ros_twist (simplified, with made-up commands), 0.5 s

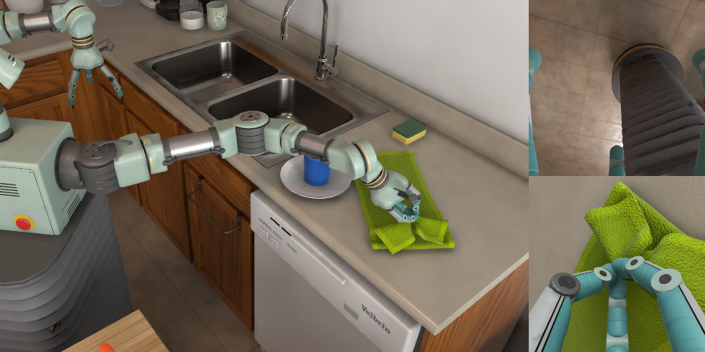R 127 -953 69, 16 -65 -74, -16 73 -67, 0, tips 0 -6 147, 9 -3 145, -5 3 146. L 489 -14 130, 0 0 -100, 0 -100 0, 142, tips 0 82 147, 71 -41 147, -71 -41 147. Camera -857 -703 936, 78 9 -62, 12 -99 1

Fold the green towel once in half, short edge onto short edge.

right_twist: {linear: {x: 0.183, y: 0.027, z: 0.001}, angular: {x: -0.02, y: -0.01, z: 0.03}}
right_gripper: {position: 0.036}
right_thumb: {thumb_x: 0.000, thumb_y: 0.000, thumb_z: 0.000}
right_index: {index_x: 0.000, index_y: 0.000, index_z: 0.000}
right_middle: {middle_x: 0.000, middle_y: 0.000, middle_z: 0.000}
left_twist: {linear: {x: 0.000, y: 0.000, z: 0.000}, angular: {x: 0.00, y: 0.00, z: 0.00}}
left_gripper: {position: 0.142}
left_thumb: {thumb_x: 0.000, thumb_y: 0.000, thumb_z: 0.000}
left_index: {index_x: 0.000, index_y: 0.000, index_z: 0.000}
left_middle: {middle_x: 0.000, middle_y: 0.000, middle_z: 0.000}
